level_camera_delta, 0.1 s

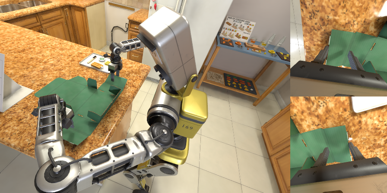R -127 632 819, -2 100 -4, 34 5 94, 63. L -287 632 362, 1 100 4, 33 -4 94, 63. Base. Camera 677, 9 69 71, 99 -13 0

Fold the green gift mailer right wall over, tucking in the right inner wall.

R494485483497499501497 L506485518503501499497
